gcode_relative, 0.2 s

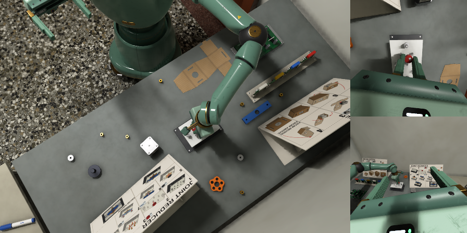R 440 -32 520, 60 78 -14, 79 -57 22, 110. L 583 366 103, 10 -18 -98, -86 -51 1, 20. Base. Camera 806 327 1241, -22 -4 -98, -18 98 0

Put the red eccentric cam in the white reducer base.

T2 G91 G1 X-0.9 Y2.0 Z-0.8 A-0.2 B0.0 C-0.3 S8.9
